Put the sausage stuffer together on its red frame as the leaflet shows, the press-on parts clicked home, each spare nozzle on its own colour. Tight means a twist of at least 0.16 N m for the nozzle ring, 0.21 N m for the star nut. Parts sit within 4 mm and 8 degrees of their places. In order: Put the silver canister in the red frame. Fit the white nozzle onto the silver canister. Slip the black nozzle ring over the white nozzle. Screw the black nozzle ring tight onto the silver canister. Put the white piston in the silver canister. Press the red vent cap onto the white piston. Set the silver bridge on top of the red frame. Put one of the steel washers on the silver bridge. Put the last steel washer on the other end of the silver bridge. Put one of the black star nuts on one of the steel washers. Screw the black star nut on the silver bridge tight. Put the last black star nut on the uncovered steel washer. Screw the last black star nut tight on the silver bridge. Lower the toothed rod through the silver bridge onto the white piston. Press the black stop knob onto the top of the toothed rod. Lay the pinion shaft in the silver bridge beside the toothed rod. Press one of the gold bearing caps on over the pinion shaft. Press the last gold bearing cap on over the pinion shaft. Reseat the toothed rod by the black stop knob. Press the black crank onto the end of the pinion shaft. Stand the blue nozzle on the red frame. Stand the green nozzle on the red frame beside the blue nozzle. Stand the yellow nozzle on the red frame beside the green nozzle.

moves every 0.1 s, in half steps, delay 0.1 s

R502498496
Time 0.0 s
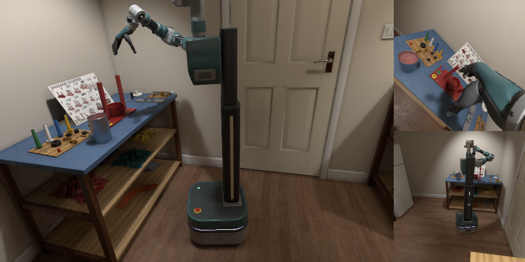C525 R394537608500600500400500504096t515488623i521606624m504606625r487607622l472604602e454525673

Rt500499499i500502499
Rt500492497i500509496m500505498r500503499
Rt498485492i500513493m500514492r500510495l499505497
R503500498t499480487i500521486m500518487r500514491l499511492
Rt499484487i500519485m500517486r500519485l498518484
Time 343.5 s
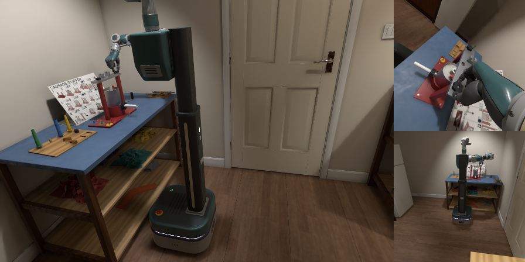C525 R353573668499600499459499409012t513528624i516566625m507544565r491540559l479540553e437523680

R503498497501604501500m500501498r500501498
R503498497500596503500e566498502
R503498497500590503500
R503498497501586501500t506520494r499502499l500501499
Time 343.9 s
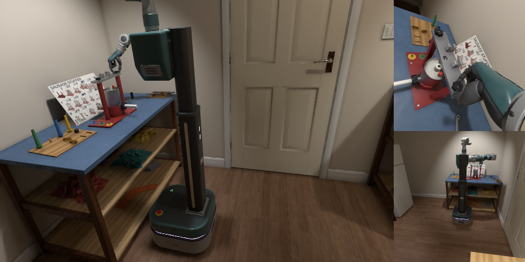C525 R353573668499600499408498460012t514529624i517567625m507545563r490541557l479541551e455524682

R503498497500584500500
R503498497501584499500
R504498496501586499500
R503500494503588500500
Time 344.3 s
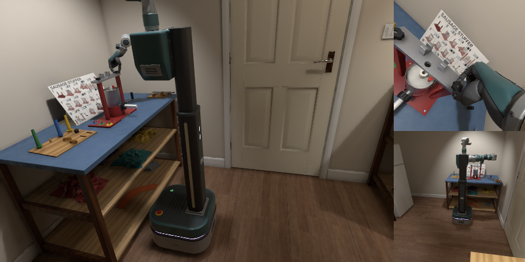C525 R353573668499600499402499520012t515529624i517567625m507545563r490543556l478542551e460524681

R503500494501598499500e445480499
R502498496501608499500
R502498496501612499500e402468486
R502498496501612499500
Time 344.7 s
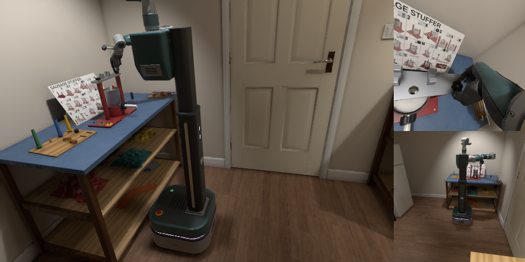C525 R353574668498600498440500580012t516529624i517567625m507545563r490543556l478542551e449521681

R502498496503612497500
R502498496502608496500e400486469
R502498496500596497500
R502498496501574499500t503515496i501485496e442484474
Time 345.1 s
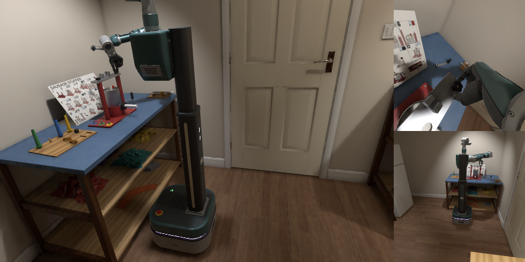C525 R353574668498600499514502599012t516528624i517566625m507545563r490543556l478542551e429516676

R501498499501540499500t501504499i500496499
Rt500499500i500501500
Rt500499500i500501500
R503498497500490500500t500499500i500502500
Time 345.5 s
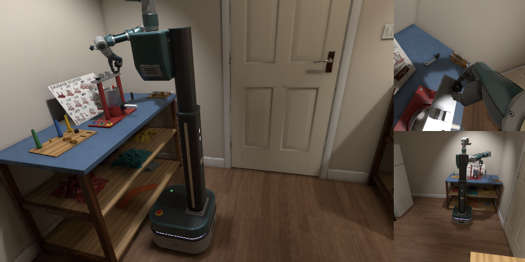C525 R353574668499600499539501592015t516526625i516568626m507545563r490543556l478542551e421514673

R502498496500468500500t500499500i500503500e521494508
R501498499500442500500t500494500i500506500m500499502r500499502l500499501
R503498497500418500500t499494500m500499506r500499504l500498504
R503500497500404500500i499503500m500498507l501497504
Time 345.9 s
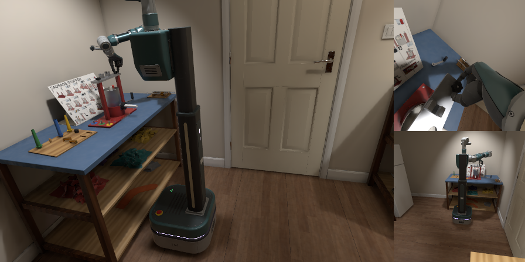C525 R353574668499600499510501599021t516522625i516572626m507544564r490542557l478541551e425513675

R501498499501398501500m499499507r500499506l501499505e594516526
R501498499501398501500t499500500i499500500m499500505
R502498496499398501500r500499505l500500503
R500498497499398501500m500501502r500500502l500499502
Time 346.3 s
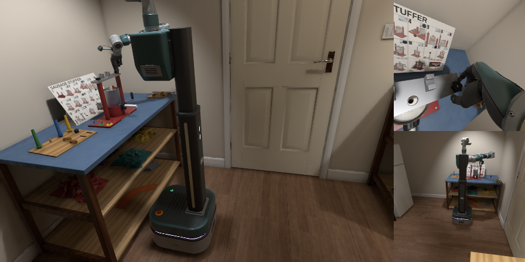C525 R353574668500600500441500581024t515519625i515574626m506543573r490541563l479540557e443517680

R500498497500402503500r500500502l500500502
R501498499500408503500e555518501
R500498497499412501500
R499496499499416501500l501500501
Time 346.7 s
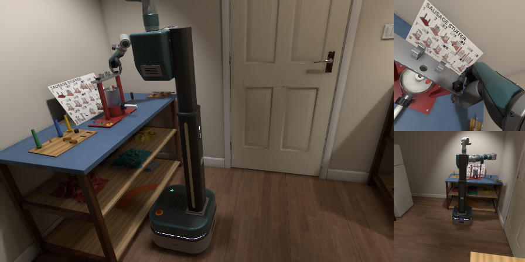C525 R353573668499600500403499524024t515520625i515574626m506544574r490540566l478539559e458522681

R500498500499418501500
R500498500499418501500
R500498497499416501500
R500498497499410501500
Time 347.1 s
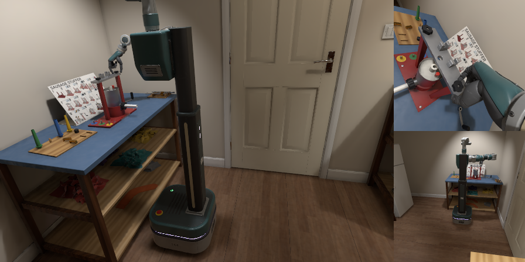C525 R353573668499600500406499465024t515520625i515574626m506544574r490540566l479539560e458523681

R500498497499404501500t501503500i500498500
R499498496499410501500t501506500i500495500
R500498494499424501500t500506500
R502498496501452501500t500505500i500494500
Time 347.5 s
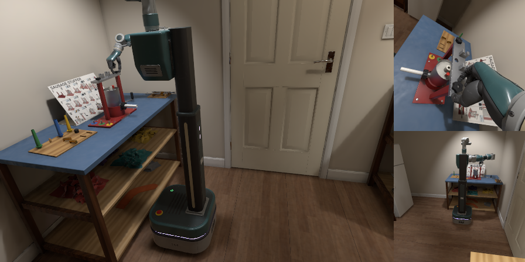C525 R353573668499600499447498415019t515523625i515571626m506544574r490540566l479539560e446523681

R503498497501480501500t500505500i500494500
Rt500500499i500494500
Rt500503499i500496499
R502500496501502499500t501511497i502488496m500500498r500500498l500500498
